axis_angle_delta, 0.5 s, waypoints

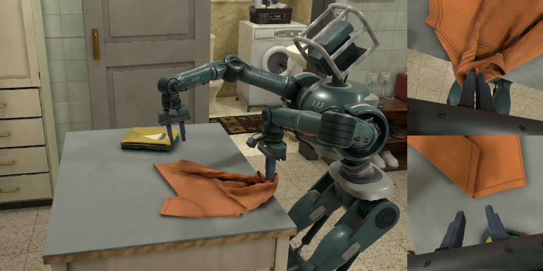R 573 -129 95, -15 -2 -99, 98 13 -15, 34. L 308 150 60, 0 -1 -100, 13 -99 1, 4. Base. Camera 780 1412 709, -18 -92 -36, -98 19 1

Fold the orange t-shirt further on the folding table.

right position: 0.0 0.0 0.0
left position: -0.6 -0.1 -0.9; rotation: -0.45 0.83 0.34 0.1; gripper: 0.0
base: 0.0 0.0 0.0
